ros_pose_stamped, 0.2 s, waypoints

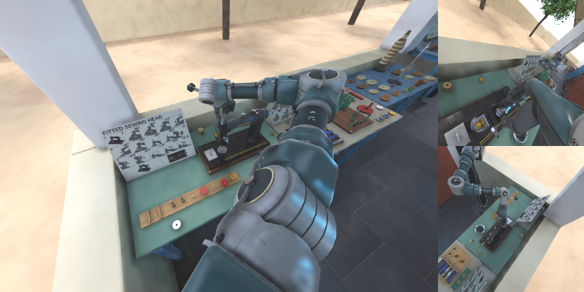R 402 -570 323, 1 -7 -100, 1 -100 7, 36, tips 15 21 124, 24 72 125, 6 72 125, -10 40 61, -22 40 55. Base. Head -57 50. Camera 94 -71 796, 35 -53 -77, -84 -55 0
pose: {position: {x: 0.4022, y: -0.5698, z: 0.3226}, orientation: {x: 0.999, y: 0.005, z: 0.004, w: 0.035}}
gripper: {position: 0.0356}
thumb: {thumb_x: 0.0150, thumb_y: 0.0214, thumb_z: 0.1240}
index: {index_x: 0.0243, index_y: 0.0719, index_z: 0.1255}
middle: {middle_x: 0.0063, middle_y: 0.0722, middle_z: 0.1250}
ring: {ring_x: -0.0100, ring_y: 0.0402, ring_z: 0.0605}
little: {little_x: -0.0219, little_y: 0.0401, little_z: 0.0545}
base: {forward: 0.0000, left: 0.0000, turn_left: 0.000}
head: {pan: -0.990, tilt: 0.875}

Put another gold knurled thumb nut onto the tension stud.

pose: {position: {x: 0.3980, y: -0.5725, z: 0.3376}, orientation: {x: 1.000, y: 0.005, z: 0.002, w: 0.030}}
gripper: {position: 0.0381}
thumb: {thumb_x: 0.0151, thumb_y: 0.0200, thumb_z: 0.1240}
index: {index_x: 0.0233, index_y: 0.0729, index_z: 0.1255}
middle: {middle_x: 0.0062, middle_y: 0.0732, middle_z: 0.1250}
ring: {ring_x: -0.0103, ring_y: 0.0404, ring_z: 0.0620}
little: {little_x: -0.0209, little_y: 0.0393, little_z: 0.0579}
base: {forward: 0.0000, left: -0.0001, turn_left: 0.000}
head: {pan: -0.983, tilt: 0.872}
